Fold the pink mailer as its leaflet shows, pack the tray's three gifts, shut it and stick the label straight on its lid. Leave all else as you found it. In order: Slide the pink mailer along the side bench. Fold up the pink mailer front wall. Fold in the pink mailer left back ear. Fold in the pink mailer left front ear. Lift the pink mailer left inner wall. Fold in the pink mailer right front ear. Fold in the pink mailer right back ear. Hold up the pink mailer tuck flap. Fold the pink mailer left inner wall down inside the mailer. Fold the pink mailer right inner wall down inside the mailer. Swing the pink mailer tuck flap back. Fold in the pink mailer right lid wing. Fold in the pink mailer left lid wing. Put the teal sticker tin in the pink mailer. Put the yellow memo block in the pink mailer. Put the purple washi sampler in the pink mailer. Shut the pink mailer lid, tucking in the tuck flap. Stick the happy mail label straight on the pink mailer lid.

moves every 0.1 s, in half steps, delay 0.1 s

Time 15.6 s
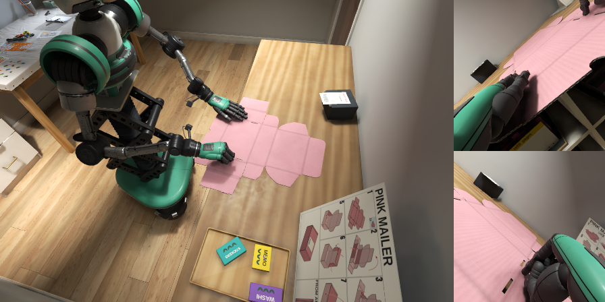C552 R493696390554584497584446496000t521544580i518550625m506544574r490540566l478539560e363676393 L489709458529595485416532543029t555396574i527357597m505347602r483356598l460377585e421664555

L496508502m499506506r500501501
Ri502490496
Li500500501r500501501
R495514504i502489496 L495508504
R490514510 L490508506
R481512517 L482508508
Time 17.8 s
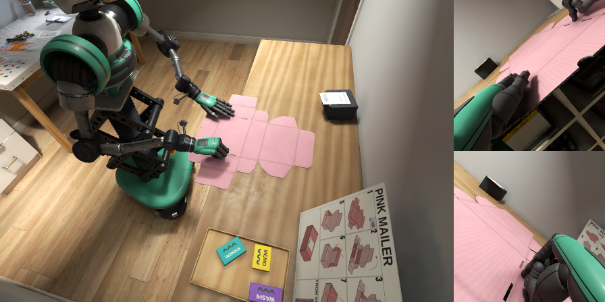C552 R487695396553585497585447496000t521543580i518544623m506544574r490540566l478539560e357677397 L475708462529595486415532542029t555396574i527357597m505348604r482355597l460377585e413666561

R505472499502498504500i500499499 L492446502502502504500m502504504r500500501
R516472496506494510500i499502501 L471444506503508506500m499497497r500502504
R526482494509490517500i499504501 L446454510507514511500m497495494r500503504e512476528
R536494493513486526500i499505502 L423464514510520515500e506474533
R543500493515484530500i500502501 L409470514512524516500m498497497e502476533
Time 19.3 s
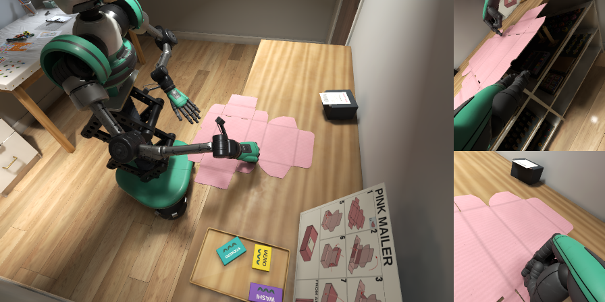C552 R510694393493594534598501520000t521544580i517547624m506544574r490540566l478539560e408658381 L434709465505600496427506568030t555396574i527357597m504347601r482355597l460377585e409664569

R500528500 L500524496e498504496
R496528500i499504502 Le497502498
R496528500
Ri499504502
Ri499506502
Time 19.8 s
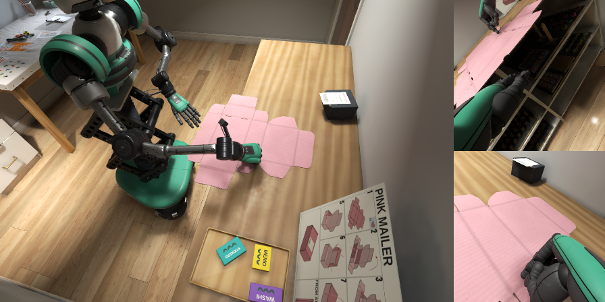C552 R511695394494594534598499520000t521544580i518543623m506544574r490540566l478539560e409657382 L433712464505600495426507567030t555396574i527357597m504347601r482355597l460377585e408665569

R494528499
Ri499506502
Ri498509503
Ri498510503
L506500497
Ri498511503
hold
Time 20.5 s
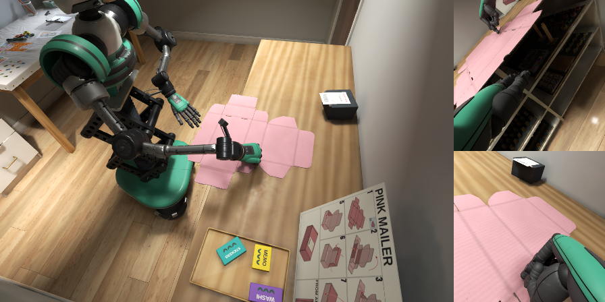C552 R511695394494594534598500520000t521543581i518543623m506544574r490540566l478539560e409657382 L434712464505600495426507567030t555396574i527357597m504347601r482355597l460377585e408665569

Ri498512504
Ri497513504
hold
L507502495
Ri497514504 L519502490498498499500
L535500483
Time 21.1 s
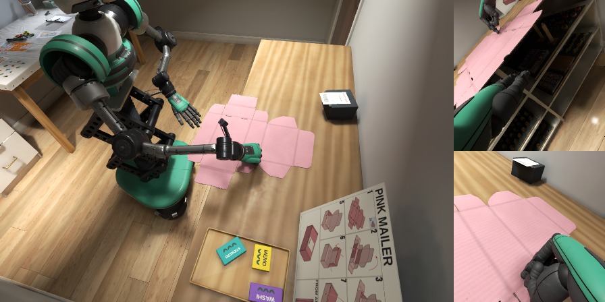C552 R511695394494594534598500520000t521544580i518544623m506544574r490540566l478539560e409657382 L435713464506600495426508567030t555396574i527357597m504347601r482355597l460377585e409665568

R496528500 L548494477498496499500
Ri497515504 L551478476499496497500
Ri497516504 L539452481498498496500
Ri497517505 L528430488494500494500
L524414491492500491500
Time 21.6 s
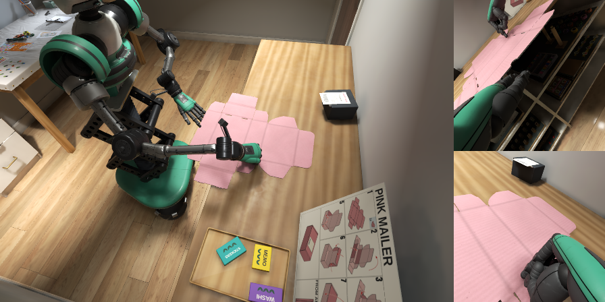C552 R511695394493594534598500520000t521544580i518544623m506544574r490540566l478539560e409657382 L444706459508599493425510565030t555396574i527357597m504347601r483356598l460377585e413665564

Ri497518504 L531414490492500491500e526482499
Ri497518505 L537414487492500491500e533480494
Ri496520505 L548418484491500488500e534480489
Ri497518505 L553424480491500488500m500501501e531484486
Ri496522505 L560430479490500490500m500501501r499498498e531484486
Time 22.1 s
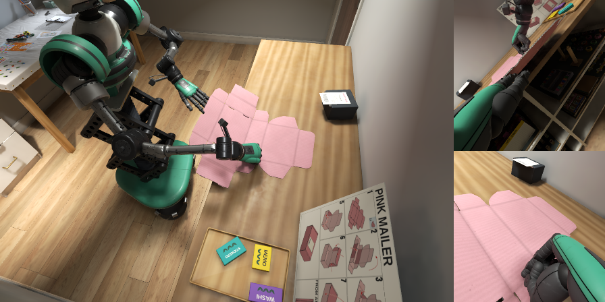C552 R511695394494594534598500520000t521544580i518546623m506544574r490540566l478539560e409657382 L452685456517597485426522564029t555396574i527357597m504347602r483356598l460377585e419661563

Ri497518504 L565440480490500490500m500501501e530484485
Ri496523505 L558454483492500491500m500499500e524486486
Ri497516505 L540470486m500499499r500497497
Ri497514505 L517492494
Ri497512504 L489514503502500501500r500497496
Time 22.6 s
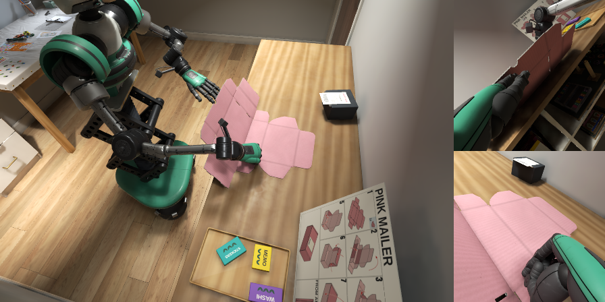C552 R511695394494594534598500520000t521544580i518547623m506544574r490540566l478539560e409658382 L464673452523595480428531562029t555396574i527357597m504347602r482356599l460377585e426657560

Ri497516505 L466534511504500505500r500500499
Ri498510504 L450550515508500509500r500501501
Ri498509504 L444564517510500510500r500497496
Ri498510503 L444572517510500510500r500499499
Ri498508502 L444568521511500513500m500499500
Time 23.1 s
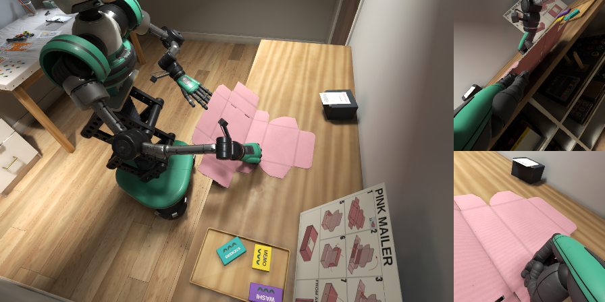C552 R511695394494594534598499520000t521544580i518544623m506544574r490540566l478539560e409658382 L454683456518597484427524564029t555396574i527357597m504347602r483357600l460377585e421660562

Ri498509502 L436550530512502516500r500500499e477502524
Ri498510503 L435518537514504515500
Ri498512503 L440482540513506514500
L469456526510504510500r500500499
Ri498513503 L510442506504500505500r500496495
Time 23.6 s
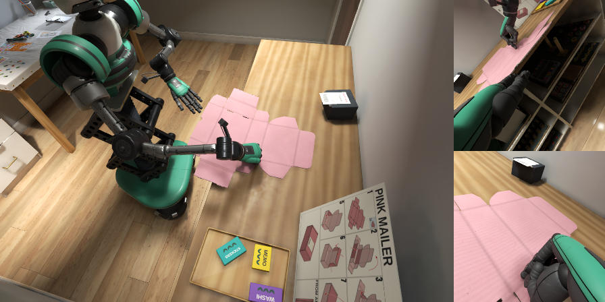C552 R511695394493594534598500520000t521543580i518543623m506544574r490540566l478539560e409658382 L438689465507600494427509567030t555396574i527357597m504346602r483359602l460377585e416661568

L553456480500496500500
Ri497514503 L585488461498492496500
L601518452496490495500e530502455
Ri497515504 L608528449494490494500r499497496e526502455
L599526453494490494500e522502457
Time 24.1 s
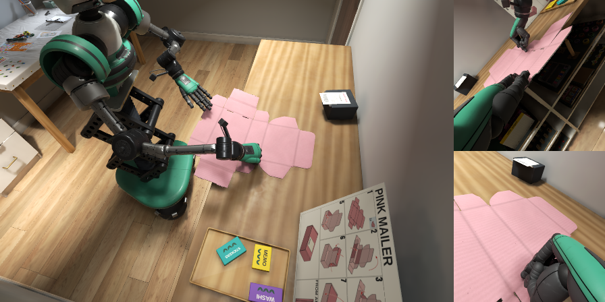C552 R511695394494594534598500520000t521543580i518544623m506544574r490540566l478539560e409658382 L453684458508599493423511563030t555396574i527357597m504346602r483358601l460377585e423660561

Ri497516504 L579520462495492493500
Ri497514504 L552514474
L526508487
Ri497515504
Ri497517504
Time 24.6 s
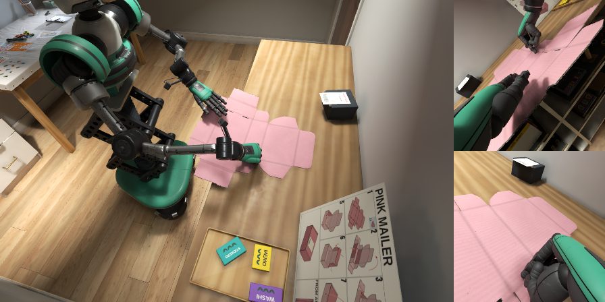C552 R511695394494594534598500520000t521544580i518544623m506544574r490540566l478539560e409657382 L467687452512599491421515560030t555396574i527357597m504346602r483358601l460377585e426660553

hold
Ri497518504
hold
L505504499
hold
Ri497518504
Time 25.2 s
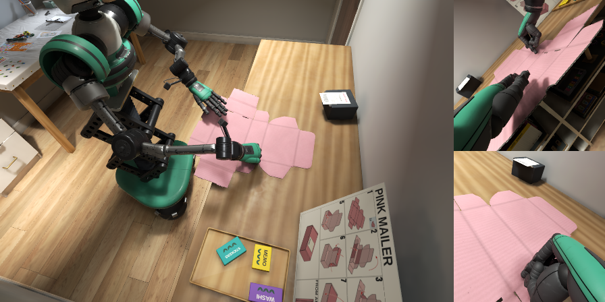C552 R511695394493594534598500520000t521544580i518545623m506544574r490540566l478539560e409657382 L467687452513599491421516560030t555396574i527357597m504346602r483358601l460377585e426660553

hold
Ri497519504
hold
R498526499i496520504 L505502496
R497516501 L507504495
R497504501 L516508493498498499500
R498482499i496521504 L531524486
R501462494503504499500 L547540478497496498500
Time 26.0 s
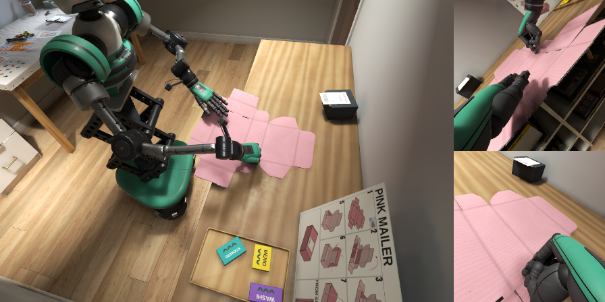C552 R510694394492594534598501520000t521544580i516552626m506544574r490540566l478539560e408658382 L469689451513599490421516559030t555396574i527357597m504346602r483358601l460377585e426660553

R506454481508512493500i499504501 L556554475496496495500
R510460467513520489500i501493499 L554560474495496493500
R513468457517526487500i502487497 L540556482497496494500
R519472451519528483500 L525548489
R520476449522530482500i501493498 L511540497
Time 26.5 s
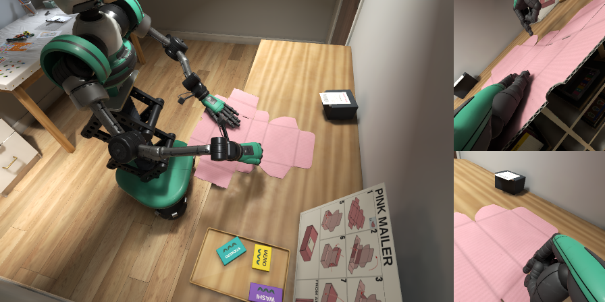C552 R513685387505590543600492505000t521544580i516552626m506544574r490540566l478539560e406657379 L481701445517598488420520556030t555396574i527357597m504346602r482358601l460377585e426663546

R520476449522530482500 L503536499e497504498
R517478450521532484500 L500528500r500497496
R518480453519530483500 L499522502m500503503
R523490456519530483500 Lm500503503r500498497
R528504459520530481500 Lm500503502r500499498
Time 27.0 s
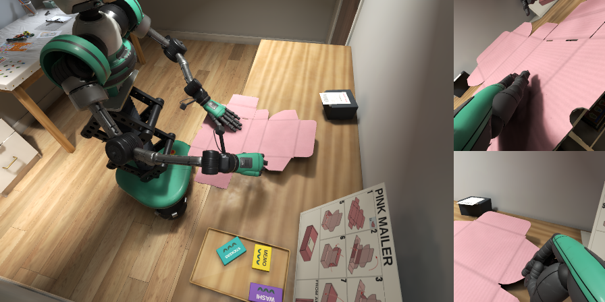C552 R518678375530579553595479478000t521544580i517548625m506544574r490540566l478539560e403660380 L482707445519597487420523555031t555396574i527356596m504345600r482355598l460377585e425664545

R530512460520532481500 Lr500499498
R528516463520532481500 Lm501503503r500500498
R528514463517532482500 L499510502m501502502r500500498
R530518464517530482500 Lm501503504r501504502
R531528467516526484500 Lm501504505r501500497
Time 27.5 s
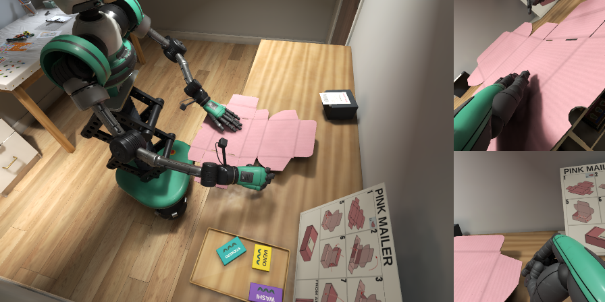C552 R526681365556563554581471449000t521544580i517548625m506544574r490540566l478539560e403663385 L482708444519597487420524555031t555396574i527356596m504345599r482355597l460377585e424665545

R528542475514522487500 Lr501502499
R522550485507514492500 Li500502502m500503504r500500498
R516550493
R509532496 Li500503503m501504505
Lm501505506r500501503
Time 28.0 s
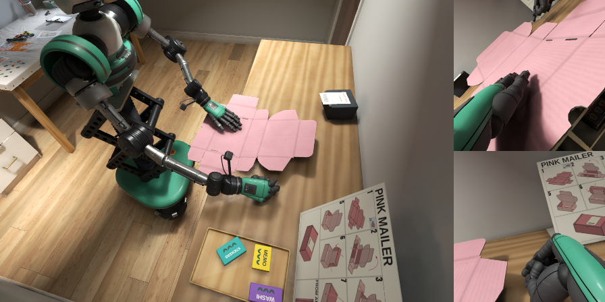C552 R532691360567554551572470438000t521544580i517548625m506544574r490540566l478539560e410662390 L482708444519597487420523555032t555396574i527355595m504344598r482355594l460377585e424665545

Lm501506507
R500500500 Li501503504m501506507r500502504
Lm501506508r500501502
R501502505 L499510502m501507508r500501502
R505504515501502498500 L499514502i500503504m501507508r500501502
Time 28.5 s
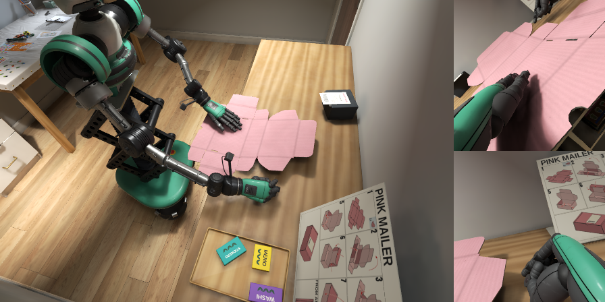C552 R532691361567555550572470438000t521544580i517548625m506544574r490540566l478539560e410662390 L482707444519597486420524555031t555396574i527356596m504345600r483355597l460377585e424665545

R510506527503504499500 L499518502m501506506
R515506538504504498500 L498520503m501507508
R514500545506502497500 L498520503i501502502m501508509
R508492546512500495500 Lm501509510
R496476539518498497500
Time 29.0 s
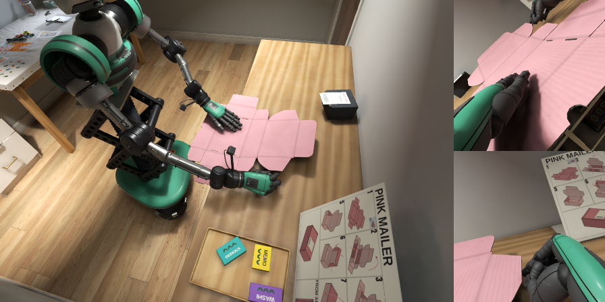C552 R535691370569550551570471434000t521544580i517548625m506544574r490540566l478539560e409665395 L482708444521597486420525555032t555396574i527355596m504344599r483354596l460377585e424665545

R481458533525494496500i500499500 Li500504504
R468442528528492495500 Lr500503503
R459434523528490495500 Li500505505m501510511
R452430519524490498500 Lm502511511r500503504
R448432519519488499500 Lm502511512
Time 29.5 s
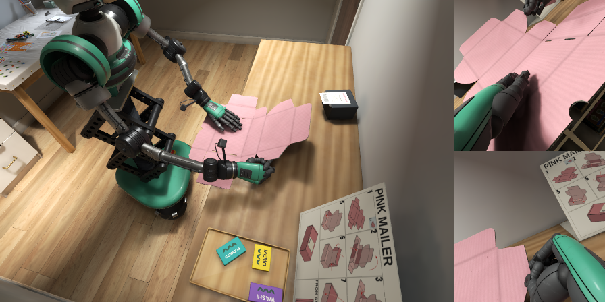C552 R526677376567535565573483434000t521544580i517547624m506544574r490540566l478539560e400671396 L482708444521597486420525555031t555396574i527356596m504345599r482354596l460377585e424665545

R441438519513488501500 Li501505505m502512512
R435446520508488502500 Li501505506m502512512
R427454523503488502500 Lr500504504
R423464525501488503500 Li500504505m501512512r500504504
R419476525501490503500
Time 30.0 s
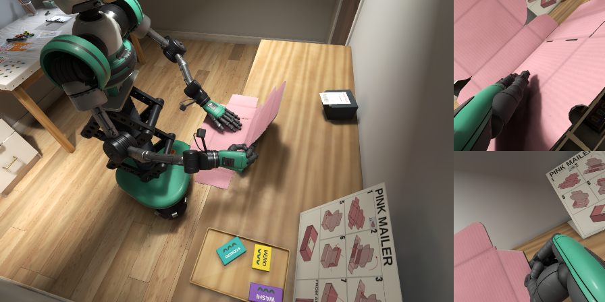C552 R511665381561532572578488439000t521544580i517548625m506544574r490540566l478539560e389674394 L482708444521597485421526555030t555396574i527357597m504346601r482355598l460377585e424665545

R418486527502492504500 Lr500502502
R417498528502494501500 L497520505i500503504
R417508528 Lm501512512
R418520527 Li500503503
R421530526502498501500 Li499507506r500502502
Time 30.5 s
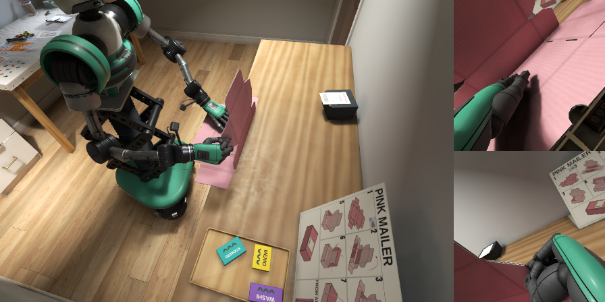C552 R488664388558533575581489442000t521544580i517549625m506544574r490540566l478539560e367678397 L482708444521597485421526555030t555396574i527357598m504346601r482355598l460377585e424665546

R426540524 Lm502513513
R433550524e419492525 Li500503502
R447550520i501496499e430486510 Li500502502
R464540514e451488504 Li500503503r500501501
Rt502501500i501494498
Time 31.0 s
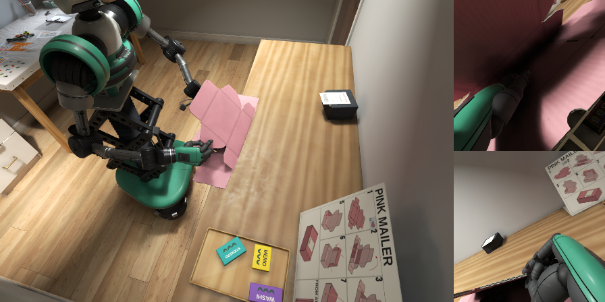C552 R473673393558532575581489442000t520543581i517551626m506544574r490540566l478539560e351677403 L482708444521597485421526555029t555396574i527358597m504346602r482356598l460377585e424665546

R506506501499498502500
R528488495t503502499
R549470487
R568460482i500493497 Lr500501501
R579458479i500493497 Lm501513513
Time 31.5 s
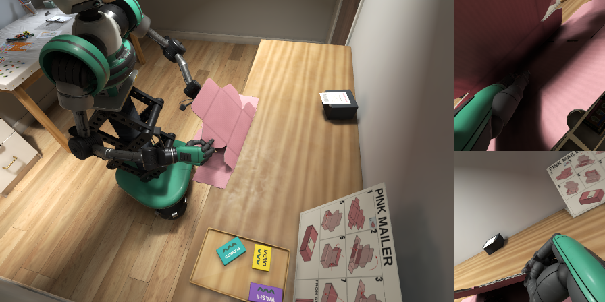C552 R477669392557531576582489443000t522544580i518550625m506544574r490540566l478539560e352677400 L482708444521597485421526555029t555396574i527358598m504346601r482356598l460377585e424665546

R585466477i501493497
R588474475i501494498
R591484474499502502500i500497499
R592494472497506501500i500497499 Li500503504m501513512
R588504472498508499500t499500500i500497499
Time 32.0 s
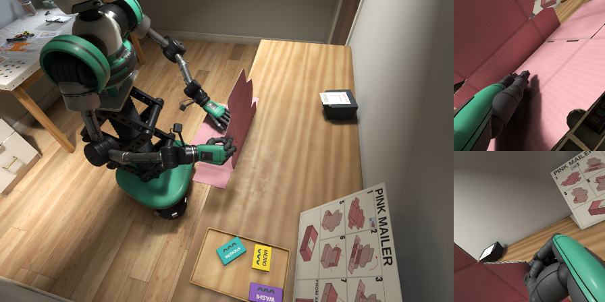C552 R497662386557532576582490443000t522545580i518545623m506544574r490540566l478539560e372676391 L482708444522596485421526555029t555396574i527358598m504346602r482356598l460377585e423665546

R579512474498508499500 Li500502503
R571518476498508499500i500501500 Li500501502m501514513
R563524479498508499500t499499500i499503501
R559528478499510497500i500502501 Li500501501
R555534481499510497500 Li499504505
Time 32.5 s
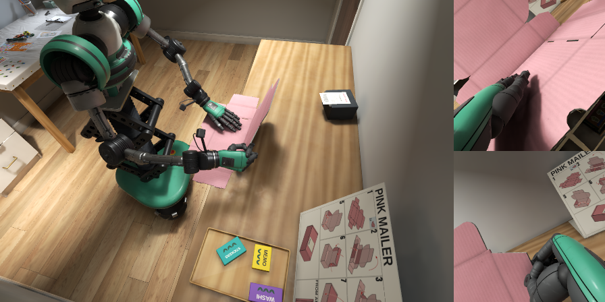C552 R514666380561532573578488439000t521544580i518546624m506544574r490540566l478539560e388673389 L482708444521597485421526555030t555396574i527357597m504346601r482356598l460377585e423665546

R548532484498508499500i500502501 Li499501501
R536526489498506499500
R523518492
Li500502502
R505504499500502500500 Li500502501
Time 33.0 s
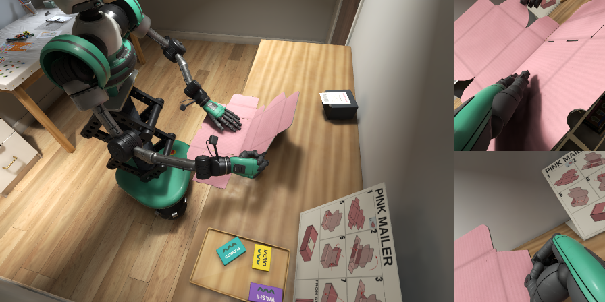C552 R523672377565531569575486435000t521544580i518548625m506544574r490540566l478539560e396671392 L482708444521597485421526555030t555396574i527357597m504346601r482356598l460377585e424665546

hold
Rt500501500i499500500 Li500501501
Li500502502
Li500501501m501514514
R503502499
R504502498 Li500502502
Ri500499499 Lm501515514r500501502
Ri500498499 Li500502503
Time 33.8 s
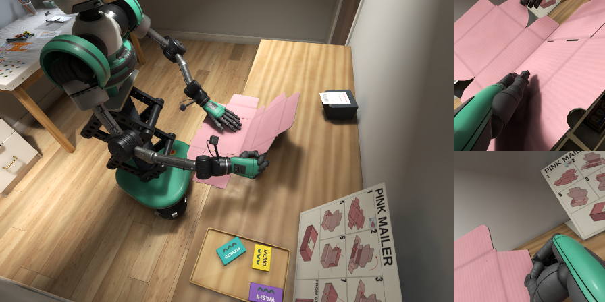C552 R523672377566531569575486435000t521544580i517549625m506544574r490540566l478539560e397671392 L482708444521597485421526555030t555396574i527357596m504346601r482355597l460377585e424665546

hold
R503502499 Lm501515514r499500500
R502502497i499503501 Li500501501r500501501
R496502479494500503500i500501501
R486500460487498506500 Lr500501501
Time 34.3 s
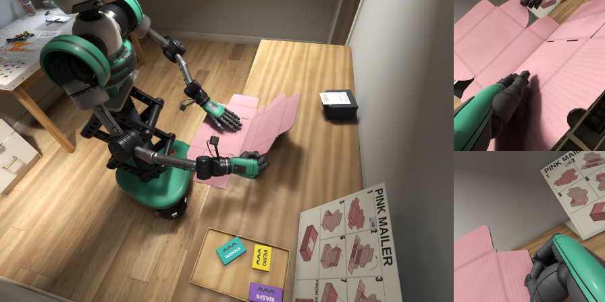C552 R523672377566531569575486435000t521545580i517548624m506544574r490540566l478539560e397671392 L482708444521597485421526555030t555396574i527357597m504346601r482355598l460377585e424665546

R473496443478494510500i500498500 Lr500499500
R462490441472488512500i500499500 Lm501516515
R455480458470484513500 Lr500499499
R452472484467480513500 Lr500499499
R452468503467478513500 Lr500500499
